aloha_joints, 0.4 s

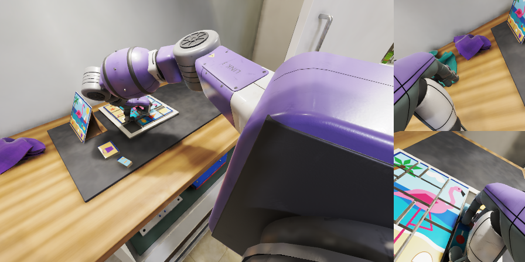R joints -50 136 66 69 66 -92 135, 611 -428 26, 15 -7 -99, -26 -97 2, 24, tips 17 20 107, 16 73 108, 7 45 64, -10 42 58. L joints 121 14 -63 113 56 -116 81, 484 -31 206, 0 0 -100, -100 0 0, 96, tips 15 12 123, 21 -106 124, 4 -106 125, -13 -107 122. Torso joints 313. Base. Head -61 40. Camera 158 -74 404, 38 -67 -64, -87 -49 0
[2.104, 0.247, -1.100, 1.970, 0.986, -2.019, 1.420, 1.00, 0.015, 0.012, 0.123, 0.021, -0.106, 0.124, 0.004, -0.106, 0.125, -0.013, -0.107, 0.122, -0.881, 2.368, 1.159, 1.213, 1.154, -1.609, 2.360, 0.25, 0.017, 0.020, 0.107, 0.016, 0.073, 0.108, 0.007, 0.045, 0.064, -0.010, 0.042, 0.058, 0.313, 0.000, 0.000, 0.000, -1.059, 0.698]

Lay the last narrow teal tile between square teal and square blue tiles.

[2.104, 0.246, -1.100, 1.970, 0.986, -2.019, 1.420, 1.00, 0.015, 0.012, 0.123, 0.021, -0.106, 0.124, 0.004, -0.106, 0.125, -0.013, -0.107, 0.122, -0.881, 2.368, 1.159, 1.213, 1.154, -1.609, 2.361, 0.26, 0.017, 0.019, 0.107, 0.016, 0.074, 0.108, 0.007, 0.045, 0.065, -0.010, 0.042, 0.058, 0.313, 0.000, 0.000, 0.000, -1.058, 0.698]
